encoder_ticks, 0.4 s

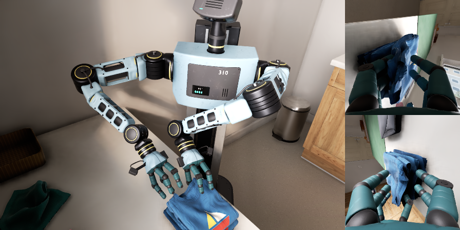R joints 81 68 -108 126 -143 17 39, 475 -102 82, 54 65 -54, -35 -40 -84, 53, tips 18 -35 131, 19 35 131, -19 35 131, -19 -35 131. L joints 101 -14 -123 97 -117 102 148, 449 2 76, 70 47 -53, 43 31 85, 31, tips 18 24 132, 19 -23 131, -19 -23 131, -19 23 131. Torso joints 626. Base. Camera 1034 -28 759, -82 -11 -56, -15 99 3
2975,2826,820,3484,425,2243,2497,53,18,-35,131,19,35,131,-19,35,131,-19,-35,131,3197,1889,652,3149,722,3206,3731,31,18,24,132,19,-23,131,-19,-23,131,-19,23,131,626,0,0,2048

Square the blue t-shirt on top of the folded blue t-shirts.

2975,2833,817,3489,427,2241,2493,54,18,-34,131,19,34,131,-19,34,131,-19,-34,131,3207,1900,656,3156,723,3205,3724,46,18,32,132,19,-32,131,-19,-31,131,-19,32,131,626,0,0,2048
